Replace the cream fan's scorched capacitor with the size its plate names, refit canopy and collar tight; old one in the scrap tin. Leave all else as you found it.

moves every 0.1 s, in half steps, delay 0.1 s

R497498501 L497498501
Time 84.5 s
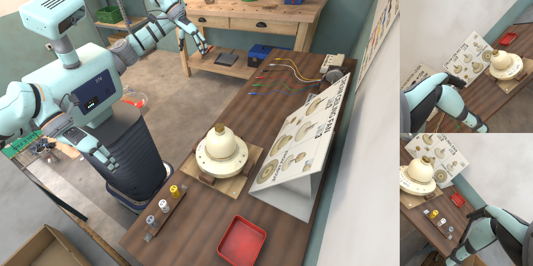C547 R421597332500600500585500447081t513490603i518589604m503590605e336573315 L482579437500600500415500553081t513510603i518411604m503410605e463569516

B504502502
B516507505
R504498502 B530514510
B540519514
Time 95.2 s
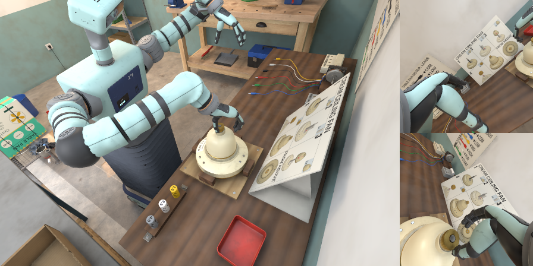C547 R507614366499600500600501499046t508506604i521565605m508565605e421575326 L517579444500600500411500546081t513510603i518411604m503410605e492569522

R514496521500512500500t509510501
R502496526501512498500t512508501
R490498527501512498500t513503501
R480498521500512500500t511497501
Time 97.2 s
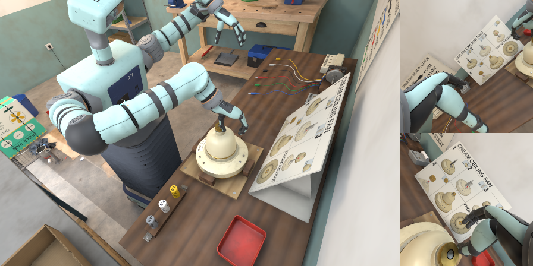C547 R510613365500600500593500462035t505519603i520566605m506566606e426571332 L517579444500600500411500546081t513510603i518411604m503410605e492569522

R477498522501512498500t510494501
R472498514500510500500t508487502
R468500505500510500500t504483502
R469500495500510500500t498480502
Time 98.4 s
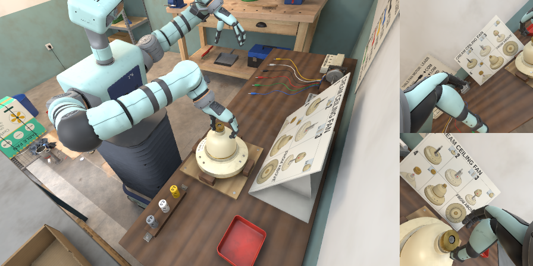C547 R504613362500600500582500442051t508502604i520566605m506566606e424568331 L517579445500600500411500546081t513510603i518411604m503410605e492569522

R521496507498510499500t506512501
R514496516500510500500t509511501
R505498525500510500500t512507501
R496498529498512499500t512502501
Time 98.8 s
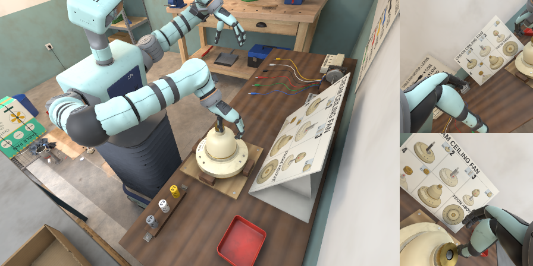C547 R508613362500600500577500437037t504516603i520566605m506566606e428567335 L517579444500600500411500546081t513510603i518411604m503410605e492569522

R484498530498512499500t512495501
R476500523500510500500t508490501
R470500513500510500500t504486502
R468500501500510500500t498484502
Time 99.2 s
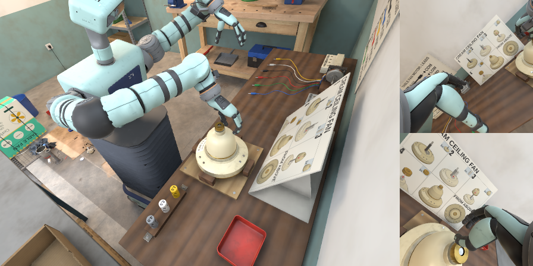C547 R507613367500600500572500431028t520525603i520566605m506566606e429565338 L517579445500600500411500546081t513510603i518411604m503410605e492569522

R471498491500510500500t496485501
R477498483500510500500t492490500
R483498477500510500500t490495500
R491498475500510500500t492500500
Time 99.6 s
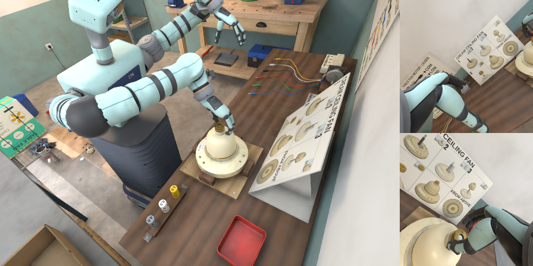C547 R502613367500600500566500425047t520507604i520566605m506566606e427564337 L517579445500600500411500546081t513510603i518411604m503410605e492569522

R502496476500508500500t492504500
R510496478500508500500t495507500e510510503
R516498479500510500500t497510500e512514507
R520498488500510500500t501512500
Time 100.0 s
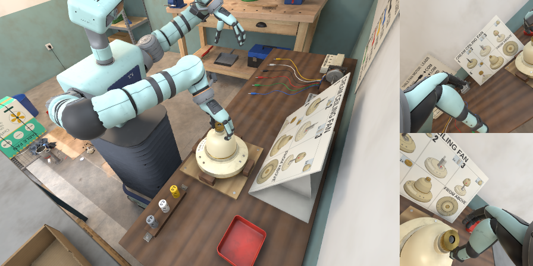C547 R502613362500600500561500421051t509503604i520566605m506566606e426564336 L517579445500600500411500546081t513510603i518411604m503410605e492569522

R522496498500510500500t505513501
R518496509500510500500t509511501
R511498522498510499500t510506501
R500500530498510499500t510501500
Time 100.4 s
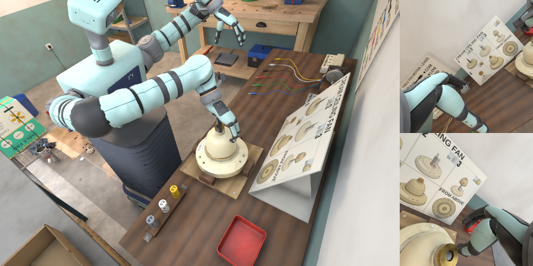C547 R506612360500600500555501416036t506517604i520566605m506566606e430565339 L517579444500600500411500546081t513510603i518411604m503410605e492569522

R491500529500510500500t509495501
R483500527500510500500t507489502
R476500523500510500500t504484503
R469500515500510500500t499480503
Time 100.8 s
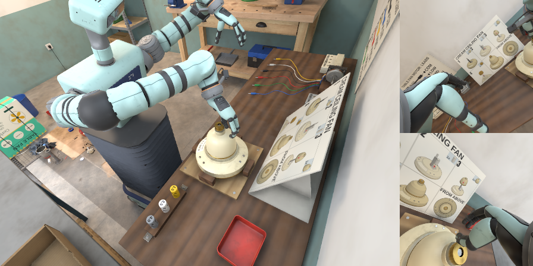C547 R506612365500600500549500413025t519529602i520566605m506566606e432564343 L517579444500600500411500546081t513510603i518411604m503410605e492569522

R467498507500510500500t495479502
R474498506t490484500
R484498509t489491499
R492498511t494502500
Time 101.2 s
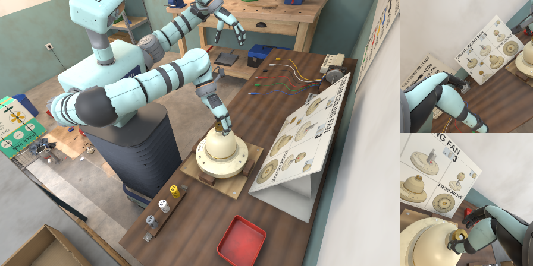C547 R501612367500600500543500410046t519508605i520566605m506566606e431562343 L517579445500600500411500546081t513510603i518411604m503410605e492569522

R494498511t497507500
hold
Rt500505500
hold
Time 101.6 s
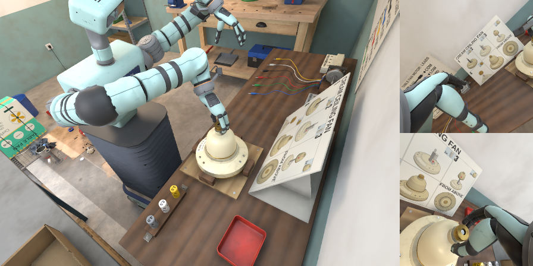C547 R500613369500600500543500410043t513510604i520566605m506566606e431561343 L517579445500600500411500546081t513510603i518411604m503410605e492569522

hold
R500498491
R505498482
R499496477
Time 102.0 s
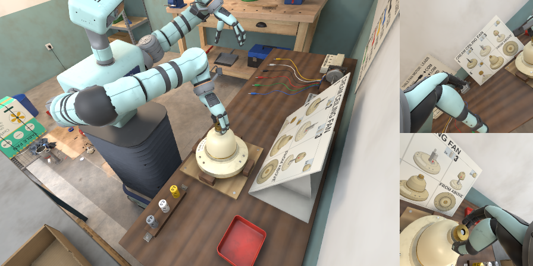C547 R500613369500600500543500410041t513513604i520566605m506566606e431562343 L517579445500600500411500546081t513510603i518411604m503410605e492569522

R491496475
R490498472
R496498469t499507499
R509498471t499511499
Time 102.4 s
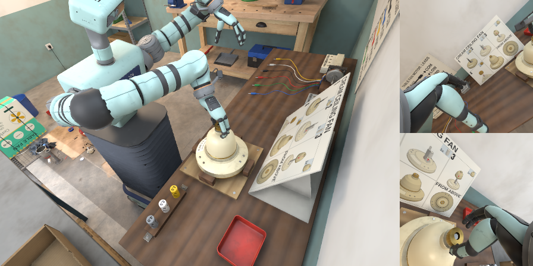C547 R500612364500600500543500410048t513505605i520566605m506566606e429562340 L517579445500600500411500546081t513510603i518411604m503410605e492569522

R518496475t502512500
R524496485t505512500
R524498497t506508500
R519498510t507505500
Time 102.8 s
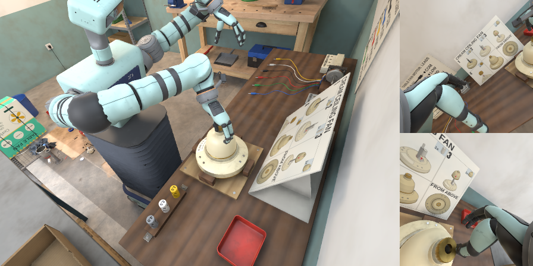C547 R503612359500600501543501410039t508514604i520566605m506566606e429563340 L517579444500600500411500546081t513510603i518411604m503410605e492569522

R512496520t506500500
R504496527t505496501
R496496529t503493501
R486498526t501489502e509508505
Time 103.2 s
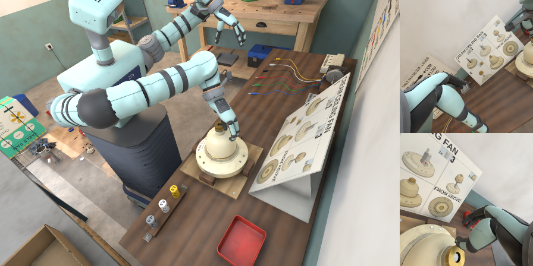C547 R506612362500600500543500410029t515524603i520566605m506566606e432563343 L517579444500600500411500546081t513510603i518411604m503410605e492569522

R479498523t498486502e501506498
R472498514t494484502
R469498506t492486501
R475498505t491492500
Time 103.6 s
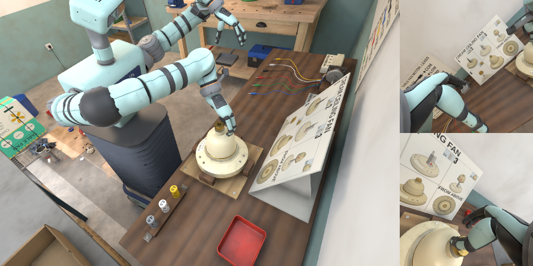C547 R504612367500600500543500410040t521513605i520566605m506566606e432563344 L517579445500600500411500546081t513510603i518411604m503410605e492569522

R484498509t492498499
R492498511t497503499
R496498512t500506500
hold
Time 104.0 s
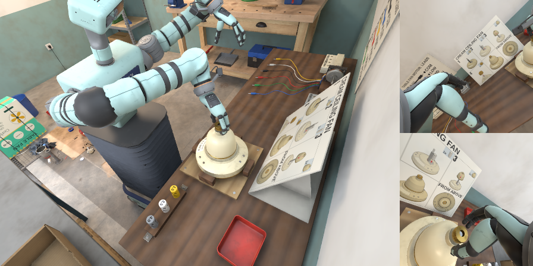C547 R500612368500600500543500410046t511507604i520566605m506566606e431562343 L517579444500600500411500546081t513510603i518411604m503410605e492569522

R495496502t502504500
Rt501502500
hold
Rt500502500i500497500m499496499
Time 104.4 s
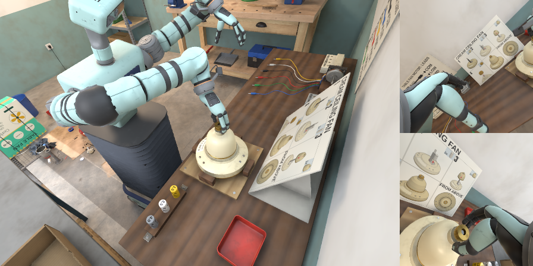C547 R500612369500600500543500410041t512513604i520566605m506566606e431562343 L517579445500600500411500546081t513510603i518411604m503410605e492569522

Rt500505500i500495500m499494499
hold
R496498500t500504500i500495500m500495500
Rt500504500i500495500m500496500
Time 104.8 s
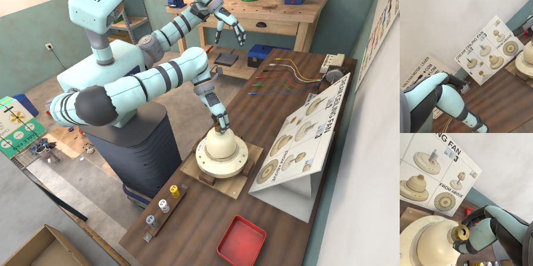C547 R500612369500600500543500410033t513516604i520562605m505561605e431562343 L517579445500600500411500546081t513510603i518411604m503410605e492569522

Rt500504500i500495500m500496500
Rt500504500i500501500m500501500
Rt501508498i499496499m500497499
Rt501517496i499492498m500492498
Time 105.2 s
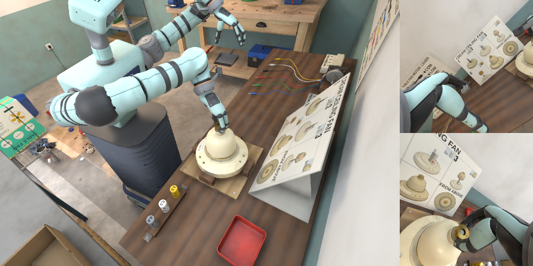C547 R500612369500600500543500410028t513519605i520559605m505559605e431562343 L517579445500600500411500546081t513510603i518411604m503410605e492569522

Rt502523492i498487496m500488495
Rm500489496
Rt502523492i498486496m500488495
hold
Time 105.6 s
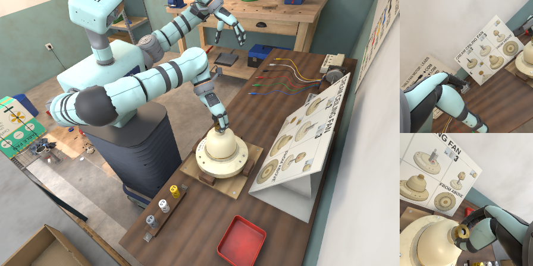C547 R500612369500600500543500410024t513521604i520558605m505557605e431562343 L517579445500600500411500546081t513510603i518411604m503410605e492569522

Rm499488496
hold
hold
hold
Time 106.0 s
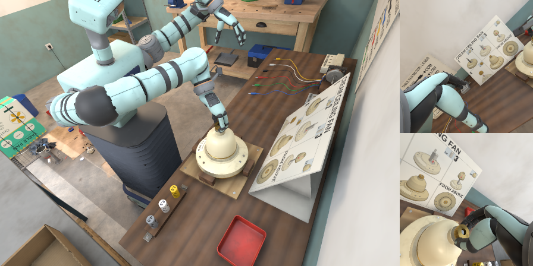C547 R500612369500600500543500410024t512521604i520558605m504557605e431562343 L517579445500600500411500546081t513510603i518411604m503410605e492569522

hold
R496488498 Lt500495501i500505501m500506500
R496478498 Lt500489501i500511501m500511500
R496468495 Lt500489501i500512501m500512500
R492464489 L495498497t500488500i500511500m500512500
